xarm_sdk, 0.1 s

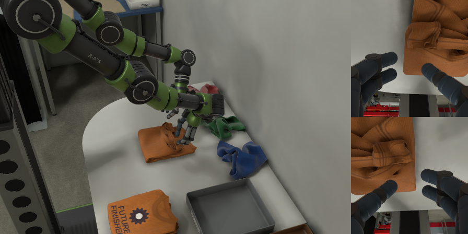R 501 -48 103, -45 3 -89, -1 -100 -3, 30, tips 0 -24 146, 12 23 147, -12 23 147. L 499 114 103, -44 -4 -89, 1 -100 4, 30, tips 0 24 146, 12 -23 147, -12 -23 147. Base. Camera 147 -1087 1152, 23 72 -65, 95 -30 0
right.set_servo_cartesian([500.8, -48.4, 103.5, -178.1, 26.6, 0.5])
right.set_gripper_position(200)
right.move_thumb(0.0, -24.0, 146.0)
right.move_index(11.5, 22.6, 146.9)
right.move_middle(-11.5, 23.0, 146.9)
left.set_servo_cartesian([499.1, 114.2, 103.4, 177.4, 26.4, -0.4])
left.set_gripper_position(202)
left.move_thumb(0.0, 23.8, 145.6)
left.move_index(11.5, -23.3, 146.9)
left.move_middle(-11.5, -23.1, 146.7)
base.move(0.0, 0.0, 0.0)

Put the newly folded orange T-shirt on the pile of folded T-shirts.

right.set_servo_cartesian([501.4, -48.5, 105.5, -178.1, 26.6, 0.5])
right.move_thumb(0.0, -24.2, 146.0)
right.move_index(11.5, 22.7, 146.9)
right.move_middle(-11.5, 23.4, 146.8)
left.set_servo_cartesian([499.7, 114.2, 105.5, 177.4, 26.4, -0.4])
left.set_gripper_position(201)
left.move_thumb(0.0, 24.0, 145.6)
left.move_index(11.5, -23.4, 146.9)
left.move_middle(-11.5, -23.4, 146.6)
base.move(0.0, -0.1, 0.0)
